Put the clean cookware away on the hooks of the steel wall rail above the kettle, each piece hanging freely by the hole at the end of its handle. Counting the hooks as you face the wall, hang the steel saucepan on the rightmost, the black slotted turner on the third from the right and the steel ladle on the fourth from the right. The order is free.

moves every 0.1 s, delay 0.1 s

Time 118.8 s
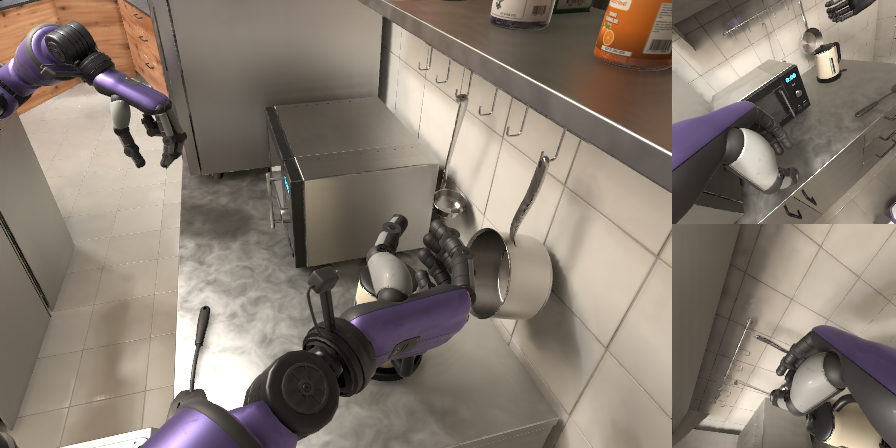C536 R530606391508494600597525493034t526552718i537612719m507612719r478613713l452617691e407602230 L373646527504598483400503496046t526454718i541382720m511382720r483429616l463432604e237622596

R478499503
R493502502498496500500
hold
R499499501
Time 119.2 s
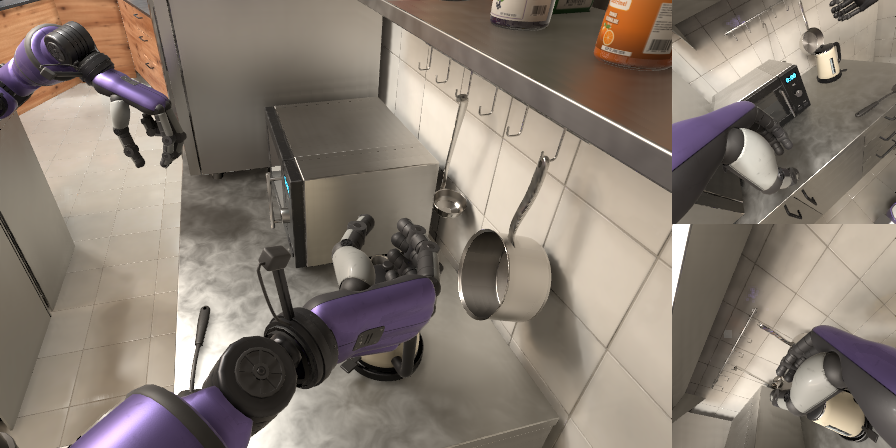C536 R519607392505502600597523495034t526552718i537612719m507612719r478613713l452617691e403593227 L373646527504598483400503496046t526454718i541382720m511382720r483429616l463432604e236622596

hold
hold
hold
hold
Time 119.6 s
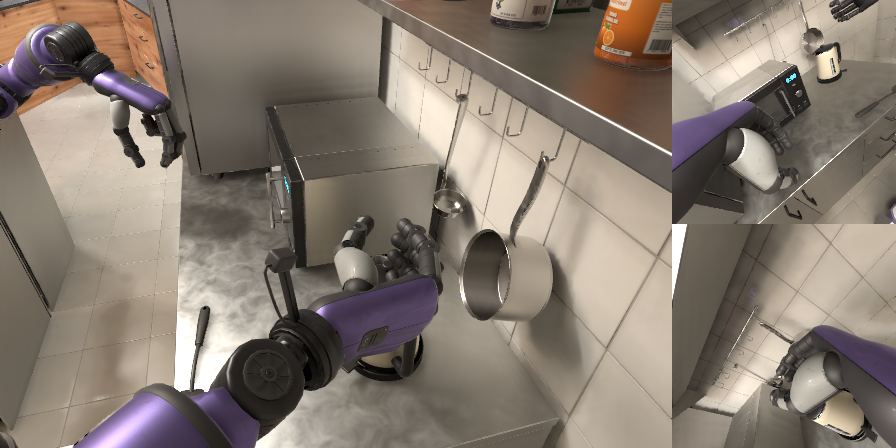C536 R519607392503502600597523497034t526552718i537612719m507612719r478613713l452617691e403591228 L373646527504598483400503496046t526454718i541382720m511382720r483429616l463432604e236622596

hold
hold
hold
hold
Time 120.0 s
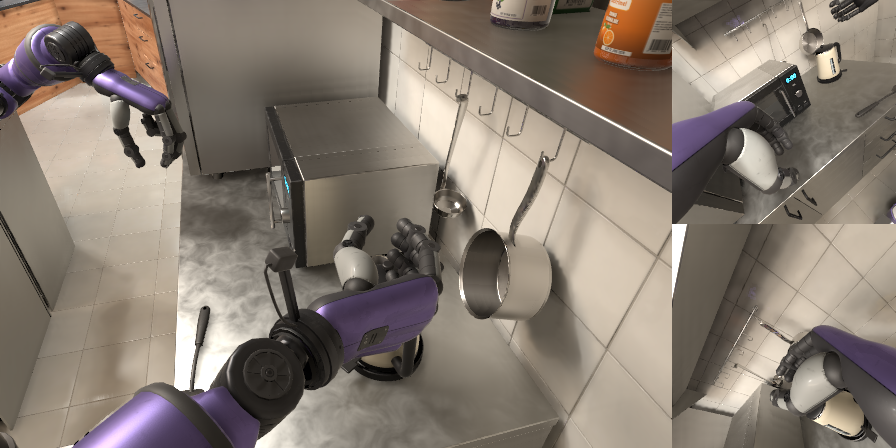C536 R519607392503502600597523497034t526552718i537612719m507612719r478613713l452617691e403590228 L373646527504598483400503496046t526454718i541382720m511382720r483429616l463432604e236622596

hold
hold
hold
hold
